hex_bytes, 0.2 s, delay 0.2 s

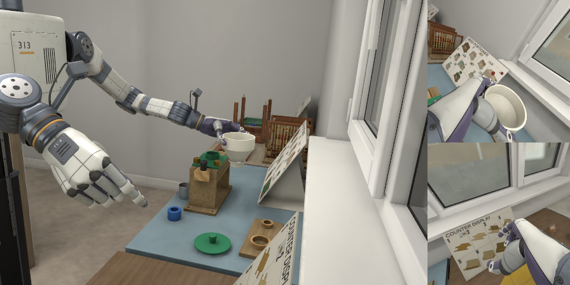R -119 230 502, 61 71 35, 49 0 -87, 40, tips 15 9 124, 15 85 125, 6 44 74, -10 40 66, -22 39 59. L 94 310 1111, 63 43 -65, -72 0 -69, 96, tips 15 17 120, 21 -106 124, 4 -102 125, -12 -99 121, -28 -99 105. Base. Camera 585, 1 28 96, 100 -5 0

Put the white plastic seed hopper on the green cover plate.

8008008008008008009658008008008008008008008008008008008008008008007CE79562582981B8030EE800800800800800800800800800800800800800800800800800800
